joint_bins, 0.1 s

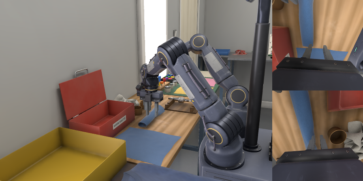R joints -10 40 4 82 -25 65 -64, 532 -131 49, 0 0 -100, 100 -1 0, 16. L joints -23 39 14 90 -27 66 -41, 445 0 77, 0 0 -100, -100 0 0, 38. Torso joints 422. Camera -61 1112 560, 45 -85 -28, -89 -46 -4

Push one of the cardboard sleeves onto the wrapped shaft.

128 127 127 125 129 131 131 50 128 128 128 128 128 128 128 89 128
